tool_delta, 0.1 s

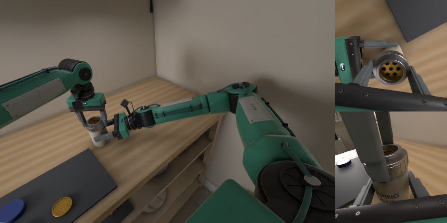R -281 452 451, -95 18 -25, -26 0 97, 65. L -280 400 451, 0 100 1, -100 0 -9, 68. Base. Camera 505, 0 61 79, 100 0 0

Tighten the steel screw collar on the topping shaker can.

R497500500500499500490 L500500501500500531512 B500500500
